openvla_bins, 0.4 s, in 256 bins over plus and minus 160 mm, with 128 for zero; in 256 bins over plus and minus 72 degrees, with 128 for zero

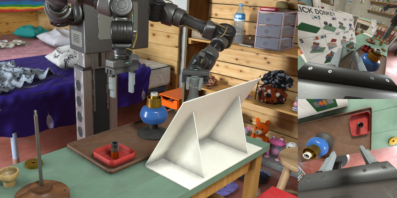R -93 -26 1262, -2 95 32, -70 21 -68, 74. L 179 -49 1435, -18 50 -85, -98 -7 16, 36. Camera 592, 2 -95 -32

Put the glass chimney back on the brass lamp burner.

128 128 128 128 128 128 173 119 112 118 128 128 128 66
